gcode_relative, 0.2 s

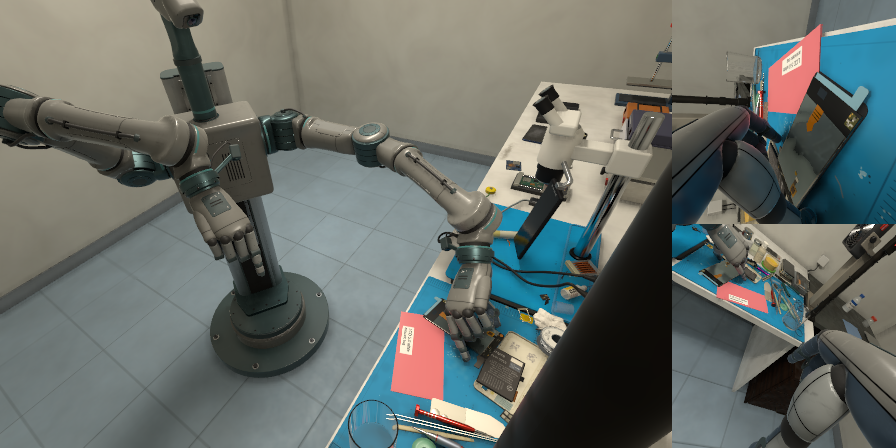R 533 0 155, 0 0 -100, 95 31 0, 65, tips 15 -10 122, 16 103 119, 6 37 87, -9 31 79, -18 32 71. L 782 352 16, 58 22 -79, -35 94 0, 53, tips 15 2 122, 15 -97 120, 6 -36 87, -9 -31 78, -18 -32 70. Camera 1022 18 582, -74 24 -63, 37 93 -7

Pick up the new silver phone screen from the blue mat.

T1 G91 G1 X0.0 Y0.0 Z0.0 A0.0 B0.0 C0.0 S65.3
T2 G91 G1 X0.3 Y-0.3 Z-4.1 A0.0 B0.0 C0.0 S52.9
